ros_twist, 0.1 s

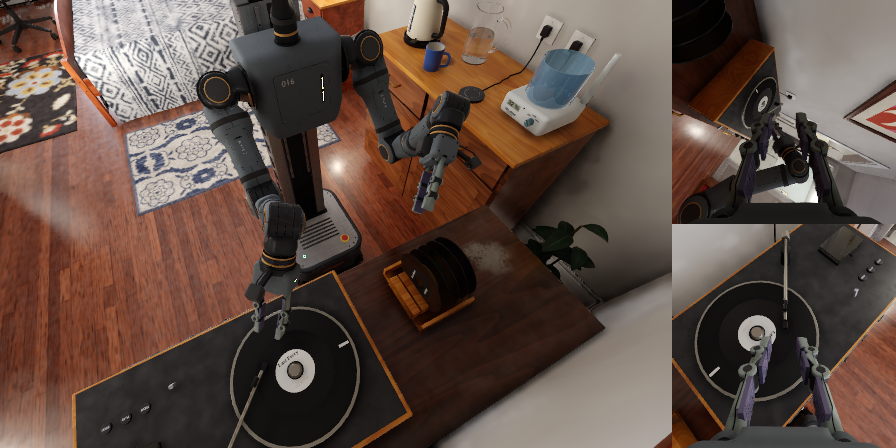R 647 -315 260, 44 -45 -78, -71 -70 0, 34. L 590 80 361, 63 -68 -37, 50 -1 87, 32. Camera 861 -251 890, -50 22 -84, 45 89 -3

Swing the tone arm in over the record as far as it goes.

finished: true
